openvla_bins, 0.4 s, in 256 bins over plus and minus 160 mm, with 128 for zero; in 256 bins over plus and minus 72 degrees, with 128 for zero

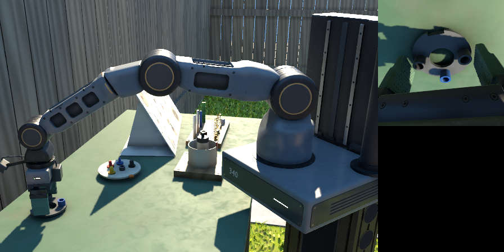R -375 192 1032, -1 94 34, -14 -34 93, 94. Base. Camera 561, 0 -94 -34

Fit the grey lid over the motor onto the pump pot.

128 131 129 128 128 128 255 128 128 128
